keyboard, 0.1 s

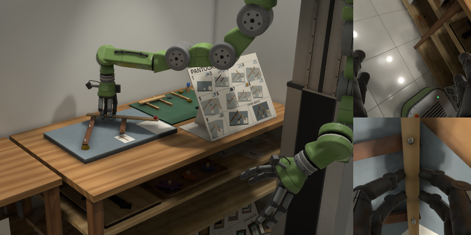R -265 755 1869, 0 100 0, 14 0 99, 14, tips 18 -15 146, 18 16 146, -18 16 146, -18 -15 146. L 223 671 1096, -67 73 12, -16 -31 94, 126, tips 18 74 147, 18 -74 147, -18 -74 147, -18 74 147. Base. Camera 809, 1 38 93, 100 -2 0

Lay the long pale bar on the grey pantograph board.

R> z6 thumb 0 -3 0 index 0 3 0 middle 0 3 0 ring 0 -3 0
